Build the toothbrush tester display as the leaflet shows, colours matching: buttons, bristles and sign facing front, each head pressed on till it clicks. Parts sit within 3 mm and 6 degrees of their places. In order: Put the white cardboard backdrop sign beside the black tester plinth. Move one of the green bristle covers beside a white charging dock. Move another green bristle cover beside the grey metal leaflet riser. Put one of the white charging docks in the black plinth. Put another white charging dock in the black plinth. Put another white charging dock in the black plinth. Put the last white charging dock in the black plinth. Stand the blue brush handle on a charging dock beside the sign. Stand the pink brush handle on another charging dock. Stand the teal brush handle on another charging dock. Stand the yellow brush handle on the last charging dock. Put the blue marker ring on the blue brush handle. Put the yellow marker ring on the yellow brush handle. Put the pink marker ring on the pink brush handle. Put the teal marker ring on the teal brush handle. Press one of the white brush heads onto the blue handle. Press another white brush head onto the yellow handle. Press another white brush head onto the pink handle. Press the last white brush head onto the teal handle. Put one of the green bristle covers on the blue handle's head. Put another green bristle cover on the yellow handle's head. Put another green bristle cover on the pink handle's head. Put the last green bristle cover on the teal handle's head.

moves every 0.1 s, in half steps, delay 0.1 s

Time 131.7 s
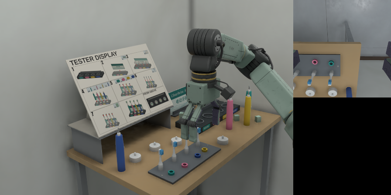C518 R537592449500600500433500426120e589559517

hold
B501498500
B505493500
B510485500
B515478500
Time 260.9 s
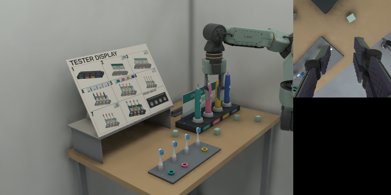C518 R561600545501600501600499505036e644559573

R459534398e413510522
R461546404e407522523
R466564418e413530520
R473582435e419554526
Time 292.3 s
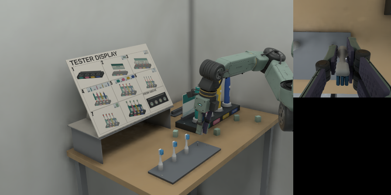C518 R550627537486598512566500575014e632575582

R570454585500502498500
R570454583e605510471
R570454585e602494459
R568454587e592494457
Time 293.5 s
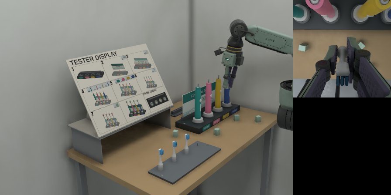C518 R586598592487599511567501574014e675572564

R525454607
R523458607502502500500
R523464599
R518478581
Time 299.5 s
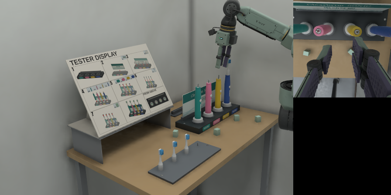C518 R579579598487598512566499575032e663563568

R447540404
R447542404e477498511
R447540406e467506520
R447540406498498502500
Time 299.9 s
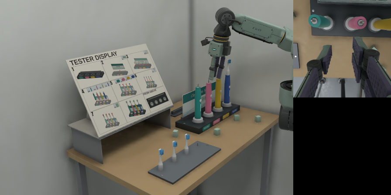C518 R568587579487598512565499576032e659562569

R447540406
R447540404e447486513
R447540404e429506526
R447540408e421506524
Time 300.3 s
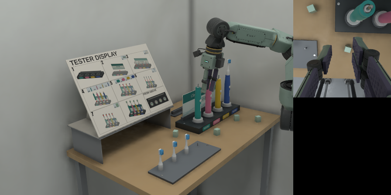C518 R557595559487598512565499576032e650560572

R449540408498498500500e411510522
R449538408e407508517
R449538406e395516515
R447540406e388514508
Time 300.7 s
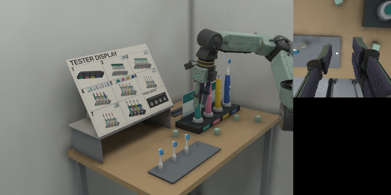C518 R547603541487598512564499577032e632562577

R452540414e396510497
R456542420e398524497
R465540438e416526496
R478536459
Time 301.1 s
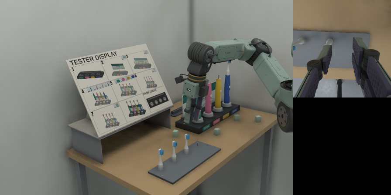C518 R536612523487598512564499577032e609564577

R489526483
R496512494
hold
R500500500500498500500
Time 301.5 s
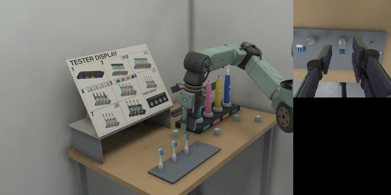C518 R533617517487598511564500577032e602567576

hold
hold
R500520500500504500500
R500542500500508500500
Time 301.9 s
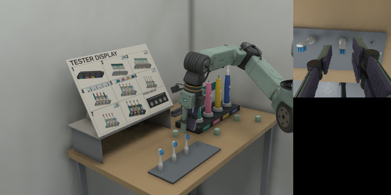C518 R533617517487598511563500577032e602567576

R500564500500508500500
R500572500
R500570500
R500556500
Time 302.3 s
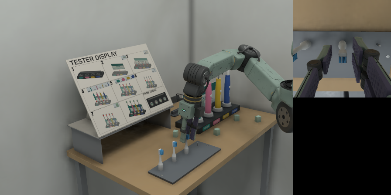C518 R533629517487599512567500574032e601570577

R500542500
R500530502
R500516500
hold
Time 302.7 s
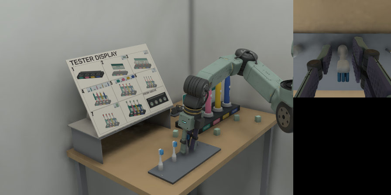C518 R533638517487598512567500574032e600573578

hold
hold
R500500500500500500468
hold
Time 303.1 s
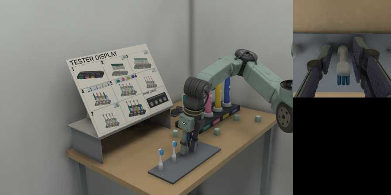C518 R533639517487598512567500574032e599574579

hold
hold
hold
hold
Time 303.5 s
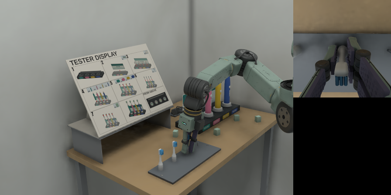C518 R533639517487598512567500574014e599574579

hold
hold
R500488502e502504502
R500468502
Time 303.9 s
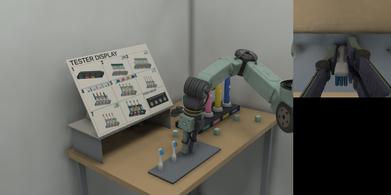C518 R533639517487598512567500574014e599574579

R509452512
R523442529
R543442550
R557446569
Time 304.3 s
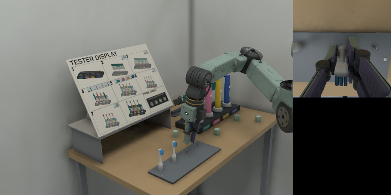C518 R536629521487598512567500574014e604572579

R566452577
R570452583e617524512
R568454583
R566456585
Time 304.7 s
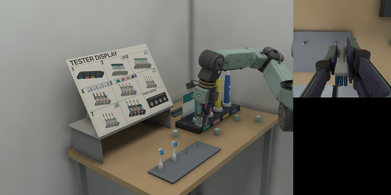C518 R550618537486598511567501575014e627574582

R564454587e613492478
R562454587e607482469
R557452591e600470459
R551454594e578488466
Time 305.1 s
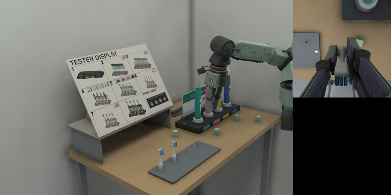C518 R563609554487598511567500574014e650575578

R543452598e557492473
R537452600e547482472
R531452605e533474474
R527454605
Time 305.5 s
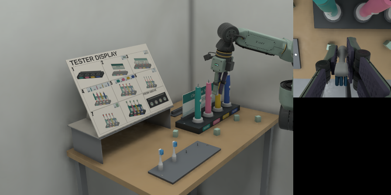C518 R572599574487599511567500574014e663572572

R523456603
R523456603
R523456601
R521462597502502500500
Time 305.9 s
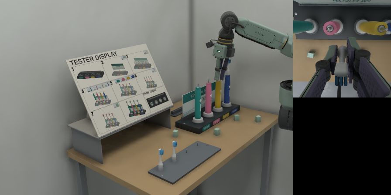C518 R577590595487599511567501574014e664570570

R516478581
R511500554
R506510532
hold
